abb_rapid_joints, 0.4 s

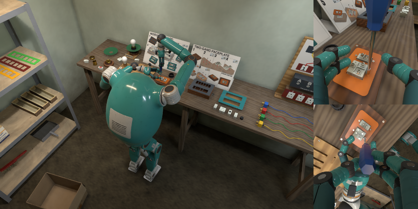R joints 113 27 -64 82 98 -101 -139, 451 63 1040, -2 1 -100, -77 -64 1, 12, tips 0 -15 145, 12 17 146, -12 11 146. L joints 26 39 -12 120 80 -52 54, 456 73 915, 38 -87 -33, -92 -40 -1, 50, tips 0 35 146, 12 -33 146, -12 -33 146. Torso joints 449. Base. Camera -874 -666 2171, 59 34 -73, 50 -87 0
T_ROB_R: MoveAbsJ [112.6,26.9,-64.5,81.6,97.9,-100.7,-139.4], vmax, fine, tool0;
T_ROB_R: g_MoveTo 11.9;
T_ROB_R: Set_thumb [0.0,-14.8,144.6];
T_ROB_R: Set_index [11.5,16.9,145.9];
T_ROB_R: Set_middle [-11.5,11.5,146.1];
T_ROB_L: MoveAbsJ [25.6,38.8,-11.8,120.0,80.1,-51.8,53.9], vmax, fine, tool0;
T_ROB_L: g_MoveTo 50.1;
T_ROB_L: Set_thumb [0.0,34.6,145.6];
T_ROB_L: Set_index [11.5,-32.7,146.5];
T_ROB_L: Set_middle [-11.5,-32.6,146.5];
Set_torso [449.2];
Set_base [0.0,0.0,0.0];

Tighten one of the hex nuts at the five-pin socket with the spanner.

T_ROB_R: MoveAbsJ [112.7,28.0,-65.8,82.0,98.9,-98.4,-96.6], vmax, fine, tool0;
T_ROB_R: g_MoveTo 0.0;
T_ROB_R: Set_thumb [0.0,1.9,136.7];
T_ROB_R: Set_index [11.5,-1.1,139.2];
T_ROB_R: Set_middle [-11.5,0.8,141.3];
T_ROB_L: MoveAbsJ [25.4,38.7,-11.9,119.7,80.2,-51.7,53.7], vmax, fine, tool0;
T_ROB_L: g_MoveTo 50.4;
T_ROB_L: Set_thumb [0.0,34.5,145.6];
T_ROB_L: Set_index [11.5,-32.8,146.4];
T_ROB_L: Set_middle [-11.5,-32.7,146.4];
Set_torso [450.2];
Set_base [-0.1,-0.2,0.0];
